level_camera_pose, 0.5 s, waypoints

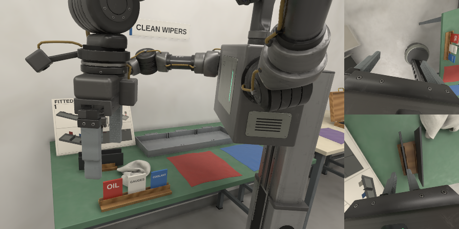R -315 451 1049, 1 100 0, 37 0 -93, 28. L -93 164 338, 0 100 0, 1 0 100, 110. Base. Camera 583, 2 28 96, 100 -6 0
R421613512501600500537500407028 L477541334500600500501500600110 B500500500

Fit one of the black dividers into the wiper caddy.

R419614513500600500532500405028
